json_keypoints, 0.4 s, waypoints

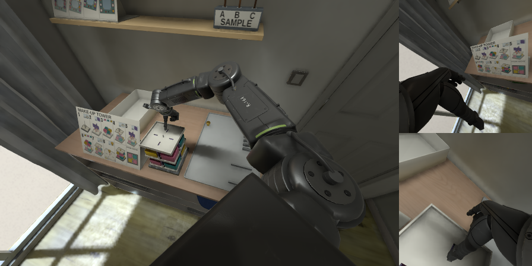R 623 -238 222, -12 20 -97, 54 -81 -23, 58, tips 13 -9 103, 13 87 105, 5 36 63, -9 34 55, -18 33 50. L 504 264 465, 0 0 -100, -100 0 0, 81, tips 13 10 103, 18 -89 104, 3 -90 105, -11 -90 102, -24 -88 86. Base. Head -38 49. Camera 116 -47 743, 52 -40 -76, -61 -79 0
{"right": {"points": [637.3, -261.7, 339.0, 602.4, -206.2, 231.2, 644.4, -269.7, 213.3], "thumb": [12.9, -9.2, 103.4], "index": [12.6, 86.9, 104.5], "middle": [5.1, 36.4, 62.8], "ring": [-8.5, 34.0, 55.0], "little": [-17.9, 32.8, 49.6]}, "left": {"points": [504.5, 264.4, 585.5, 453.9, 264.3, 465.6, 554.5, 264.4, 465.4], "thumb": [12.7, 10.3, 103.3], "index": [17.8, -89.0, 104.3], "middle": [3.3, -89.5, 105.3], "ring": [-10.6, -90.1, 102.1], "little": [-23.7, -87.9, 85.7]}, "base": [0.0, 0.0, 0.000], "head": [-0.662, 0.854]}

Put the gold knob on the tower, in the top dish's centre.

{"right": {"points": [639.0, -270.5, 363.1, 610.2, -226.5, 252.0, 640.1, -269.0, 240.2], "thumb": [12.9, 10.2, 104.4], "index": [12.8, 73.5, 105.5], "middle": [5.6, 36.0, 63.3], "ring": [-8.6, 34.0, 55.2], "little": [-17.2, 32.7, 49.6]}, "left": {"points": [504.5, 264.2, 585.5, 453.9, 264.1, 465.6, 554.5, 264.2, 465.4]}, "head": [-0.660, 0.853]}
